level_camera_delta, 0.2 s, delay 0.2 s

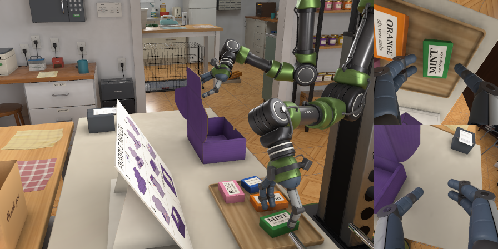R 59 383 1406, -75 61 -25, -50 -27 82, 44, tips 0 -32 146, 12 30 147, -12 30 147. L 221 495 689, 0 100 0, 40 0 -92, 68, tips 0 43 145, 12 -42 146, -12 -42 146. Base. Camera 545, 0 36 93, 100 1 0

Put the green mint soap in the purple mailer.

R500500500500500500501t500500500i500499500m500499500 L500523500500500501501t500500500i500500500m500500500 B500500500
